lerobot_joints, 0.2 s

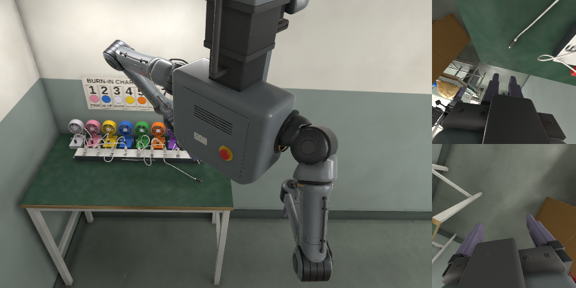R joints -25 25 -32 127 70 -96 -30, 219 -235 126, 0 0 -100, 0 -100 0, 94. L joints 54 93 -119 124 -11 2 -135, 201 309 156, 18 -55 -82, 83 53 -18, 24. Torso joints 599. Base. Camera -625 -412 1133, 62 46 -63, 63 -77 7
{"right_j1.pos": -24.9, "right_j2.pos": 25.4, "right_j3.pos": -32.3, "right_j4.pos": 126.7, "right_j5.pos": 70.1, "right_j6.pos": -96.3, "right_j7.pos": -30.1, "right_grip.pos": 100, "left_j1.pos": 53.5, "left_j2.pos": 92.9, "left_j3.pos": -118.6, "left_j4.pos": 124.3, "left_j5.pos": -11.4, "left_j6.pos": 1.9, "left_j7.pos": -135.0, "left_grip.pos": 25, "t1.pos": 599.2, "forward.pos": 0.0, "left.pos": 0.0, "turn_left.pos": 0.0}

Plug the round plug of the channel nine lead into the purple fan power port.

{"right_j1.pos": -24.9, "right_j2.pos": 25.4, "right_j3.pos": -32.3, "right_j4.pos": 126.7, "right_j5.pos": 70.1, "right_j6.pos": -96.3, "right_j7.pos": -30.1, "right_grip.pos": 100, "left_j1.pos": 50.4, "left_j2.pos": 91.9, "left_j3.pos": -121.8, "left_j4.pos": 120.7, "left_j5.pos": -1.5, "left_j6.pos": 10.2, "left_j7.pos": -139.5, "left_grip.pos": 25, "t1.pos": 599.2, "forward.pos": -0.1, "left.pos": 0.1, "turn_left.pos": 0.0}
